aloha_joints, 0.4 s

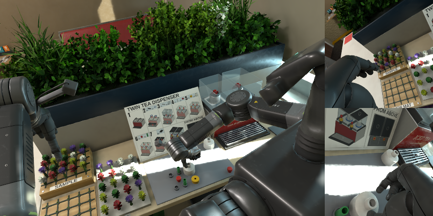R joints 81 -5 -107 78 63 -105 148, 440 19 874, 1 -3 -100, 46 -89 3, 21, tips 15 21 124, 15 72 126, 6 43 74, -10 41 66, -22 39 59. L joints 10 114 21 94 111 -80 12, 378 464 1313, 0 0 -100, -100 0 0, 96, tips 15 12 123, 21 -106 124, 4 -106 125, -13 -107 122, -28 -104 102. Torso joints 345. Base. Camera -143 393 1670, 74 -36 -56, -51 -85 -13
[0.170, 1.988, 0.371, 1.636, 1.931, -1.404, 0.210, 1.00, 0.015, 0.012, 0.123, 0.021, -0.106, 0.124, 0.004, -0.106, 0.125, -0.013, -0.107, 0.122, -0.028, -0.104, 0.102, 1.407, -0.080, -1.876, 1.361, 1.104, -1.828, 2.585, 0.22, 0.015, 0.021, 0.124, 0.015, 0.072, 0.126, 0.006, 0.043, 0.074, -0.010, 0.041, 0.066, -0.022, 0.039, 0.059, 0.345, 0.000, 0.000, 0.000]

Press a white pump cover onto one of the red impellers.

[0.170, 1.988, 0.371, 1.635, 1.932, -1.404, 0.210, 1.00, 0.015, 0.012, 0.123, 0.021, -0.106, 0.124, 0.004, -0.106, 0.125, -0.013, -0.107, 0.122, -0.028, -0.104, 0.102, 1.343, -0.077, -1.841, 1.339, 1.024, -1.844, 2.562, 0.22, 0.015, 0.022, 0.124, 0.015, 0.072, 0.126, 0.005, 0.043, 0.074, -0.010, 0.041, 0.065, -0.021, 0.039, 0.059, 0.344, 0.000, 0.000, 0.000]
